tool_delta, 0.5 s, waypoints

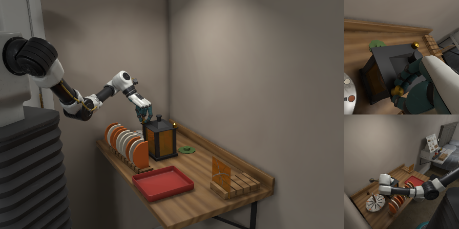R -145 495 1492, -1 100 1, 93 1 -37, 15, tips 14 31 124, 23 62 126, 6 60 125, -10 43 56, -22 42 51. Base. Camera 666, 0 30 95, 100 1 0

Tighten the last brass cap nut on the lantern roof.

R500500499499499561486t502511497i499495499m500495498r500499500l501500500 B500500500
